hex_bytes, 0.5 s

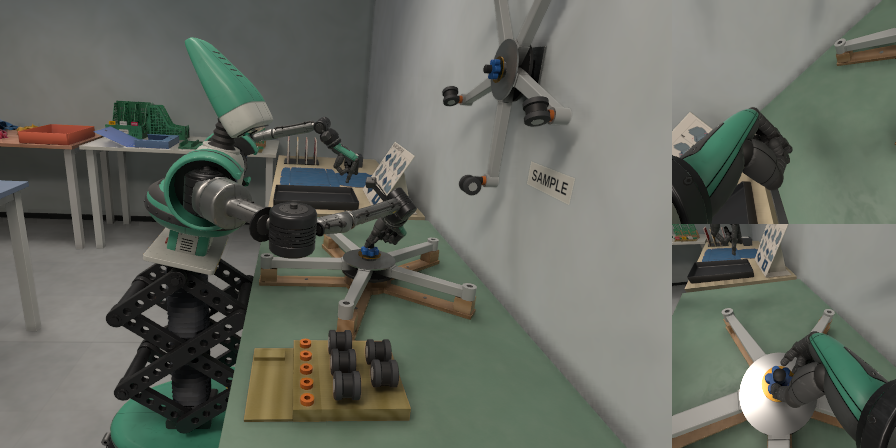R 131 454 1249, -48 83 28, 54 2 84, 19, tips 15 23 125, 15 71 126, 6 43 74, -10 40 66, -21 39 59. L 64 384 1721, 0 100 -1, -100 0 2, 0, tips 21 -44 80, 18 -48 125, 6 -44 74, -10 -40 66, -22 -39 60. Base. Camera 590, 2 31 95, 100 -6 0

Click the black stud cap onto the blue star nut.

8257F97E97CE622836CE1800800800800800800800800800800800800800800800800800800800800800FFF800800800800800800800800800800800800800800800800800800
